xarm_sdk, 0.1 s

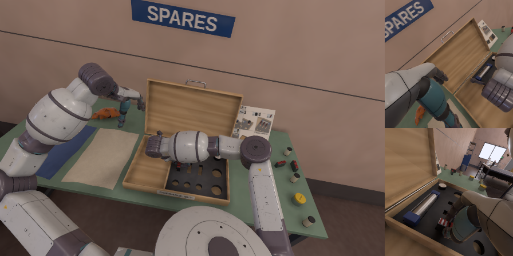R 703 134 67, 28 -3 -96, 5 -100 4, 15, tips 22 39 153, 30 74 155, 5 73 154. L 680 378 382, 1 0 -100, -94 33 -1, 119, tips 21 14 152, 30 -130 154, 6 -130 154. Base. Camera 62 102 928, 74 0 -67, 11 -98 13
right.set_servo_cartesian([703.5, 134.2, 67.0, 177.3, -15.9, 3.7])
right.set_gripper_position(104)
right.move_thumb(21.8, 38.8, 153.2)
right.move_index(29.8, 74.1, 155.0)
right.move_middle(5.5, 73.4, 154.1)
left.set_servo_cartesian([680.3, 377.5, 381.6, -179.5, 0.0, -109.5])
left.set_gripper_position(850)
left.move_thumb(21.4, 13.7, 151.9)
left.move_index(29.9, -129.6, 153.6)
left.move_middle(5.8, -130.1, 154.5)
base.move(0.0, 0.0, 0.0)

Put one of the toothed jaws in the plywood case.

right.set_servo_cartesian([703.5, 134.2, 66.1, 177.3, -16.0, 3.7])
right.set_gripper_position(0)
right.move_thumb(21.9, 55.8, 148.2)
right.move_index(29.5, 63.0, 150.7)
right.move_middle(6.4, 66.8, 151.4)
left.set_servo_cartesian([680.3, 377.6, 381.6, -179.5, 0.0, -109.5])
left.move_thumb(21.5, 13.6, 151.9)
base.move(0.2, -0.1, 0.0)
